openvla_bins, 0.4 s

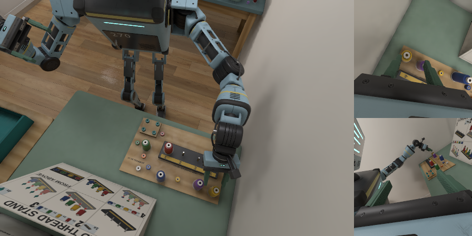R -484 -258 631, 93 38 -2, -38 92 -10, 110. L 134 228 641, -9 86 50, -99 -10 -1, 53. Base. Camera 778, 6 -47 -88

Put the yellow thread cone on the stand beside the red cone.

128 128 128 128 128 128 255 137 144 132 128 124 122 124 128 128 128
